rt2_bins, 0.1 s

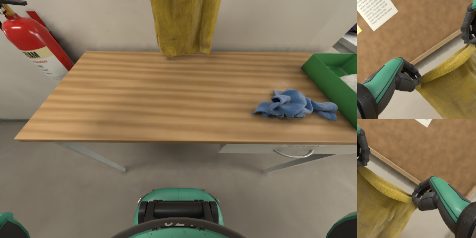R 753 -115 1234, 64 18 -74, 74 11 67, 0, tips 18 46 122, 22 60 126, 4 59 126, -13 52 122, -27 55 109. L 754 87 1229, 64 -18 -75, -75 11 -66, 0, tips 15 -45 122, 21 -59 126, 3 -57 125, -12 -50 122, -28 -52 109. Base. Head 0 43. Camera 185 1 1180, 54 0 -84, 0 -100 0

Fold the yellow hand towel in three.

0 124 128 118 127 131 128 255 128 128 128 128 128 128 128 128 128 128 128 128 128 128 128 124 128 118 128 132 129 255 128 128 128 128 128 128 128 128 128 128 128 128 128 128 128 128 128 128 128 128
